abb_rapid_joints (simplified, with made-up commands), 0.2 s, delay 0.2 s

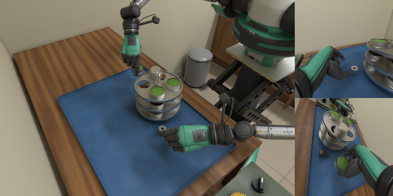R joints 103 57 -100 94 114 -53 -37, 543 -179 924, -1 -1 -100, 42 91 -1, 30, tips 15 15 125, 15 76 125, 6 44 68, -10 40 60, -21 40 54. L joints 59 64 -73 104 6 -7 105, 583 149 881, 30 -67 -68, -92 -1 -40, 26, tips 15 -18 124, 15 -75 125, 7 -43 74, -10 -40 66, -22 -39 60. Torso joints 228. Camera 814 461 1410, -32 -64 -69, -89 45 -1
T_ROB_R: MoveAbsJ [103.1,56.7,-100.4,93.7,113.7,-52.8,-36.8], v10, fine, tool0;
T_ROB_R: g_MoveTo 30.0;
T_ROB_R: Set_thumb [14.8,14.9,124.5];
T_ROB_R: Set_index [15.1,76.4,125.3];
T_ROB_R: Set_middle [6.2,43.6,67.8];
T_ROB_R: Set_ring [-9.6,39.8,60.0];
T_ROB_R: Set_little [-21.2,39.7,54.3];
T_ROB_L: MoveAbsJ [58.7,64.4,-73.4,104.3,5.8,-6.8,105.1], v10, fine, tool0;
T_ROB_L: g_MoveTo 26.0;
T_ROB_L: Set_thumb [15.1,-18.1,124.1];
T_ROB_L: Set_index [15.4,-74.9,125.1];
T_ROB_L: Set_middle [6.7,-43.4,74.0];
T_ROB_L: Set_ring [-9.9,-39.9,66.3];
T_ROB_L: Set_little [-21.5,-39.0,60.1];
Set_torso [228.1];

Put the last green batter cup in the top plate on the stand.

T_ROB_R: MoveAbsJ [110.7,48.0,-98.3,90.6,113.7,-57.6,-25.6], v300, fine, tool0;
T_ROB_R: g_MoveTo 15.0;
T_ROB_R: Set_thumb [16.0,34.1,121.5];
T_ROB_R: Set_index [17.0,58.1,121.6];
T_ROB_R: Set_middle [6.2,43.6,63.4];
T_ROB_R: Set_ring [-9.6,40.8,57.0];
T_ROB_R: Set_little [-21.4,41.1,51.2];
T_ROB_L: MoveAbsJ [58.9,64.4,-73.5,104.4,6.0,-6.8,105.1], v10, fine, tool0;
T_ROB_L: Set_thumb [15.3,-18.0,123.8];
T_ROB_L: Set_middle [6.7,-43.4,73.9];
T_ROB_L: Set_ring [-9.3,-40.0,65.9];
T_ROB_L: Set_little [-21.3,-39.0,60.2];
Set_torso [227.3];
